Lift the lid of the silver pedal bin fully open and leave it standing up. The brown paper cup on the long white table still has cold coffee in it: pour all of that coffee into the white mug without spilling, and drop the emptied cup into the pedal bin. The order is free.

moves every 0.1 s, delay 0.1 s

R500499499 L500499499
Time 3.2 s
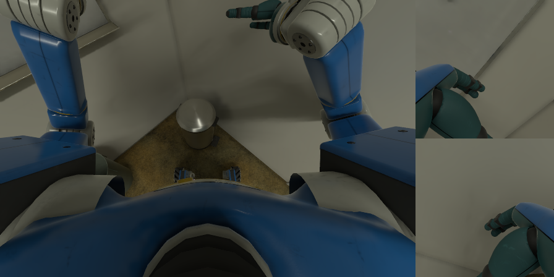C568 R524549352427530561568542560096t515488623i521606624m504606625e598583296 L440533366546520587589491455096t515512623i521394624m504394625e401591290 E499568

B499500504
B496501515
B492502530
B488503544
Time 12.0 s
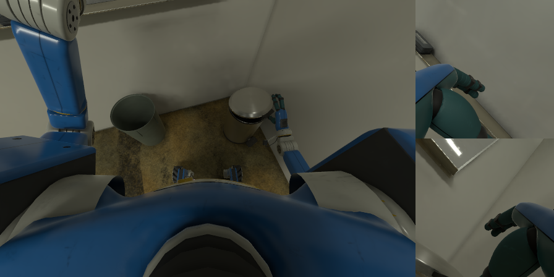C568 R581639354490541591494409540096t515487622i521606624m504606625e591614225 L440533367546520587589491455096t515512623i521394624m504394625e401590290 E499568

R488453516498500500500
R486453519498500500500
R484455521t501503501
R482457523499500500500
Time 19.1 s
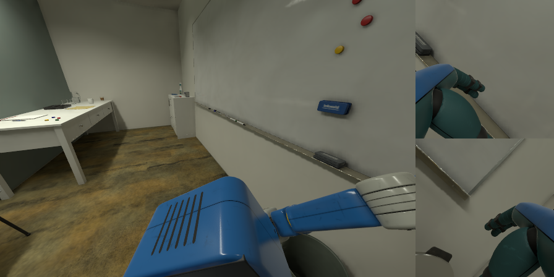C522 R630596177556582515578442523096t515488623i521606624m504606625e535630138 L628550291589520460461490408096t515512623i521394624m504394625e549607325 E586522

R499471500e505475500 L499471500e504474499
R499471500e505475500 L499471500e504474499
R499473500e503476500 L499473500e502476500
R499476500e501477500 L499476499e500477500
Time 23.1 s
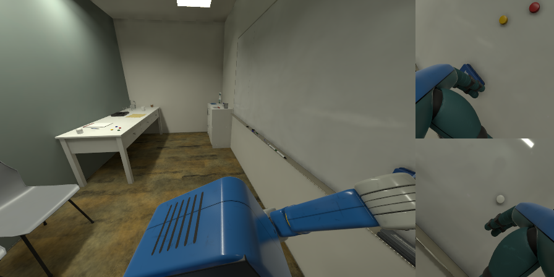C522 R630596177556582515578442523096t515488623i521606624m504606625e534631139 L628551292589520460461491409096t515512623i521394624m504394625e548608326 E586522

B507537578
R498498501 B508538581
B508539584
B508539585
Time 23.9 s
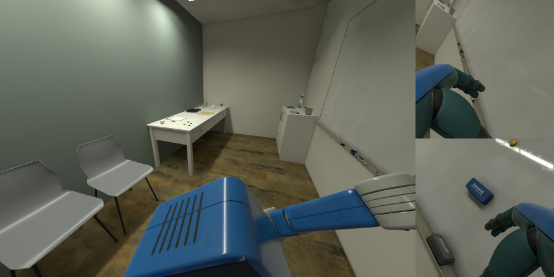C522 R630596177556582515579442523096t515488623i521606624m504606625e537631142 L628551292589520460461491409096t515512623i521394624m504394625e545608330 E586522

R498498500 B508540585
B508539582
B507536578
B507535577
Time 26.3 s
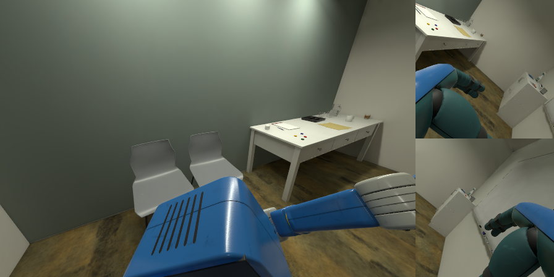C522 R630596178555582516578442523096t515488623i521606624m504606625e535631139 L627551293590520460462490408096t515512623i521394624m504394625e548608326 E585522

E420510
E391514
E366518
E347521
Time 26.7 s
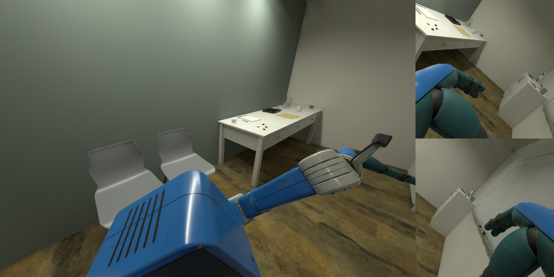C525 R638595225547582534566442548096t515488623i521606624m504606625e562630156 L597550332598520493495490401096t515512623i521394624m504394625e511607336 E566525

E335522
E332522
E337521
E349520
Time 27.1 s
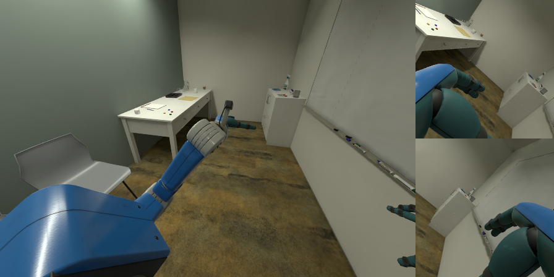C531 R597592323510582557513442581096t515488623i521606624m504606625e591627220 L492547369574520564566490426096t515512623i521394624m504394625e428604312 E521531

E369518
E393514
E424510
E456506
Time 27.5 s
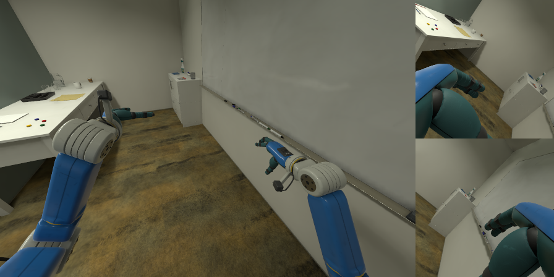C534 R538590358481582555473442577096t515488623i521606624m504606625e582626265 L424545349535520592594490467096t515512623i521394624m504394625e395603268 E492534

hold
hold
hold
hold
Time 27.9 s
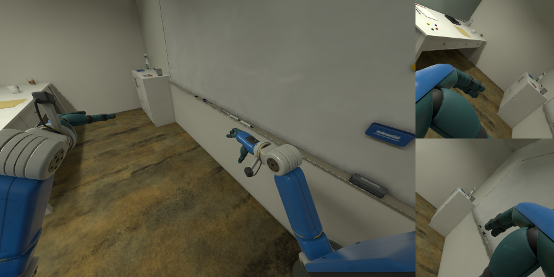C535 R528590361477582553467442575096t515488623i521606624m504606625e579625271 L415545343528520594596490473096t515512623i521394624m504394625e392602260 E488535

hold
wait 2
B504501502
B509502504
B516503505
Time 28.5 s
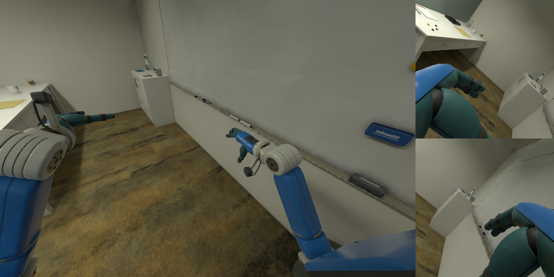C535 R528590361477581553467442575096t515488623i521606624m504606625e579626272 L415544343528519594596491473096t515512623i521394624m504394625e391603261 E488535

B522504507
B529506510
B534507513
B540508514
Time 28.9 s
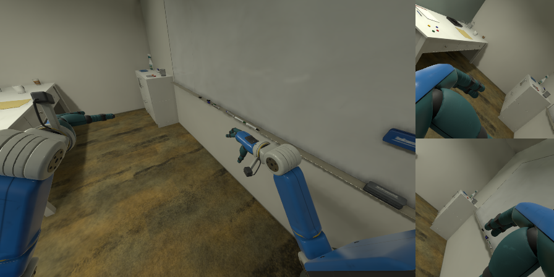C535 R528590361477582553467442575096t515488623i521606624m504606625e580625269 L415545343528520594596491473096t515512623i521394624m504394625e393603259 E488535

B545509516
B550511518
B555512520
B559513521
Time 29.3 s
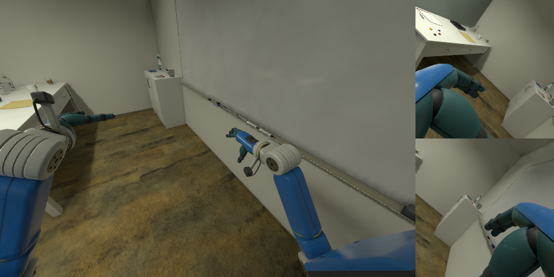C535 R528590361477582553467442575096t515488623i521606624m504606625e579625271 L415545343528520594596491473096t515512623i521394624m504394625e391602260 E488535

B563513523
B566514523
B569515525
B570516525
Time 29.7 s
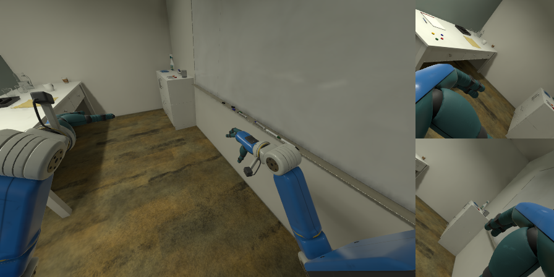C535 R528590361477582553467442575096t515488623i521606624m504606625e578625271 L415545343528520594596491473096t515512623i521394624m504394625e391602260 E488535

B572516526
B574516526
B573516526
B574516527
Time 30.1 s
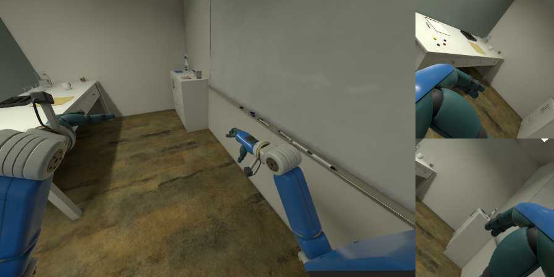C535 R528590361477582553467442575096t515488623i521606624m504606625e579625271 L415545343528520594596491473096t515512623i521394624m504394625e392602260 E488535

B574516527
B572515526
B571515525
B568515524
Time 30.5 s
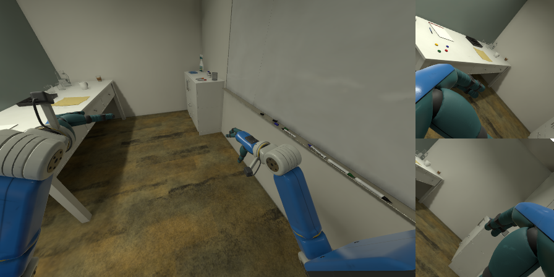C535 R528590360477582553467442575096t515488623i521606624m504606625e579625271 L415545343528520594596490473096t515512623i521394624m504394625e392602260 E488535

B566515523
B561514522
B558512521
B553511519
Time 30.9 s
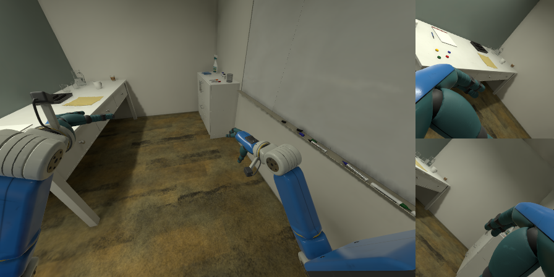C535 R528590360477582553467442575096t515488623i521606624m504606625e579625271 L415545343528520594596490473096t515512623i521394624m504394625e392602260 E488535

B549510518
B543509516
B539508514
B533507512
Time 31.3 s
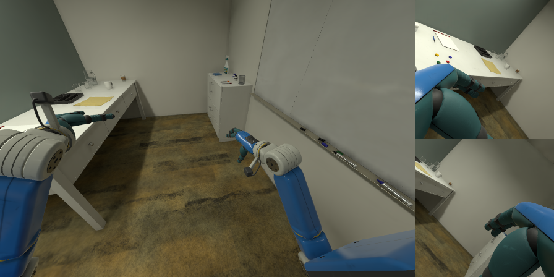C535 R528590360477582553467442575096t515488623i521606624m504606625e579625271 L415545343528520594596490473096t515512623i521394624m504394625e392602260 E488535

B527506510
B521504507
B514503505
B508501503
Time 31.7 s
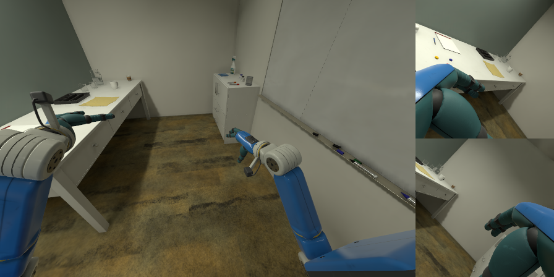C535 R528590360477582553467442575096t515488623i521606624m504606625e580625270 L415545343528520594596490473096t515512623i521394624m504394625e393602259 E488535

hold
B503500500
B507500500
B513500500
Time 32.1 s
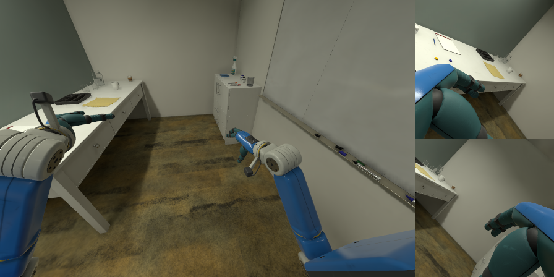C535 R528590361477581553467442575096t515488623i521606624m504606625e579626271 L415544343528519594596491473096t515512623i521394624m504394625e392603260 E488535

B517500500
B522500499
B526500499
B530500500
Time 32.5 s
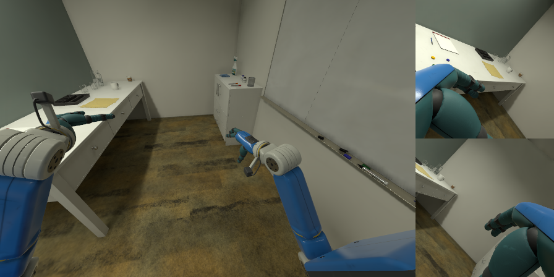C535 R528590361477582553467442575096t515488623i521606624m504606625e579626271 L415545343528520594596491473096t515512623i521394624m504394625e392603261 E488535

B533501500
B538500500
B542500500
B545500500
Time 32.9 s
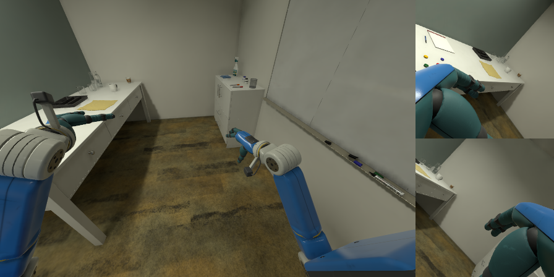C535 R528590361477582553467442575096t515488623i521606624m504606625e579625271 L415545343528520594596490473096t515512623i521394624m504394625e392603260 E488535

B549501500
B553500500
B557500500
B560500500
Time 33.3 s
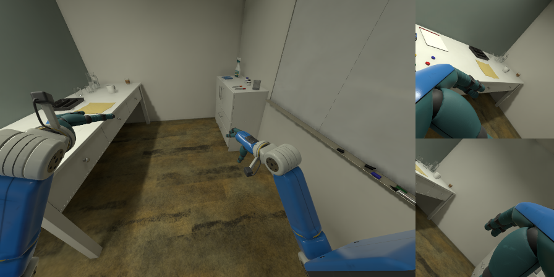C535 R528590361477582553467442575096t515488623i521606624m504606625e580625268 L415545343528520594596490473096t515512623i521394624m504394625e393603257 E488535

B562501499
B565501499
B566500500
B570500500
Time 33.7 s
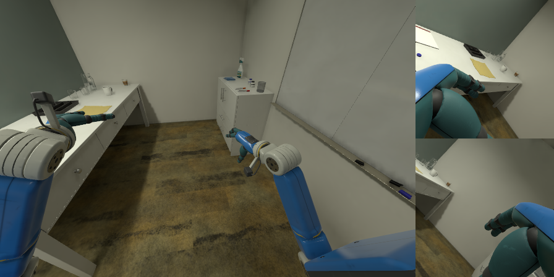C535 R528590361477582553467442575096t515488623i521606624m504606625e579625271 L415545343528520594596490473096t515512623i521394624m504394625e392603261 E488535

B571500500
B573501500
B574500500
B575500499
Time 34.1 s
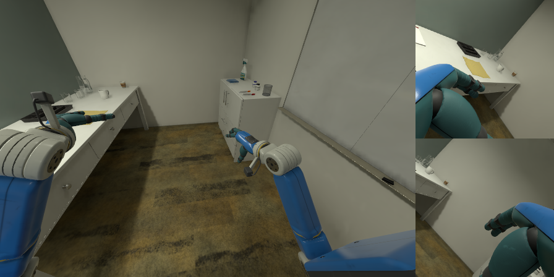C535 R528590361477582553467442575096t515488623i521606624m504606625e580625267 L415545343528520594596490473096t515512623i521394624m504394625e393602256 E488535

B577500499
B578501500
B577501500
B578500500
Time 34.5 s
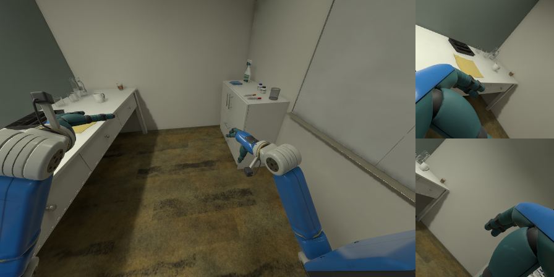C535 R528590361477582553467442575096t515488623i521606624m504606625e579625271 L415545343528520594596491473096t515512623i521394624m504394625e392602260 E488535

B578500499
B579500499
B576501500
B576501500
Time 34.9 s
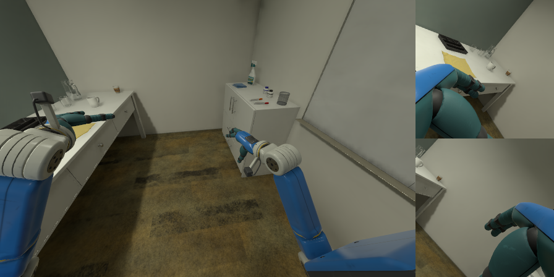C535 R528590361477582553467442575096t515488623i521606624m504606625e579625271 L415545343528520594596491473096t515512623i521394624m504394625e392602260 E488535

B575500500
B574500500
B572500500
B570500499
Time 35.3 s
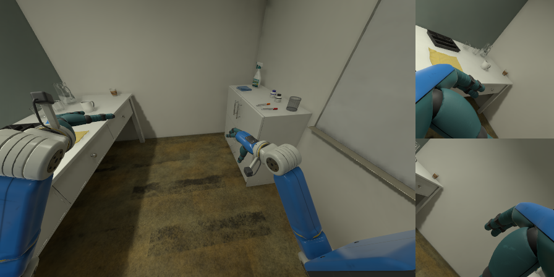C535 R528590361477582553467442575096t515488623i521606624m504606625e579625271 L415545343528520594596490473096t515512623i521394624m504394625e392602260 E488535

B568500499
B566501500
B562501500
B559500500
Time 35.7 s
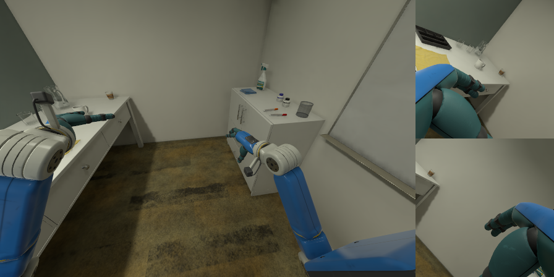C535 R528590360477582553467442575096t515488623i521606624m504606625e580625268 L415545343528520594596490473096t515512623i521394624m504394625e393602257 E488535

B557500500
B554500500
B551500499
B547500500
